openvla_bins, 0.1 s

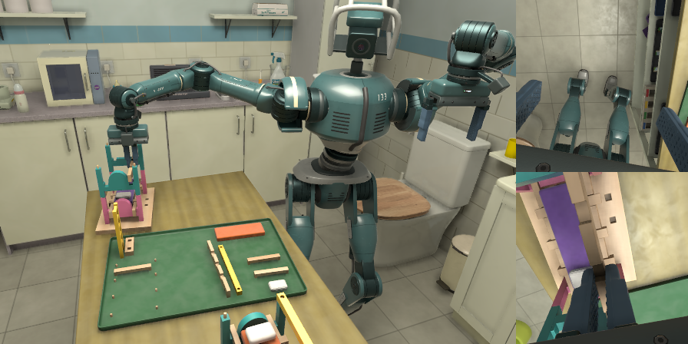R -392 -27 1145, -4 89 45, 98 -6 19, 9. L 428 -84 830, -4 89 45, -99 2 -11, 110. Base. Camera 691, 4 -89 -45

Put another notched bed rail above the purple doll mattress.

128 131 129 128 128 128 0 128 128 128 128 128 128 255 128 128 128
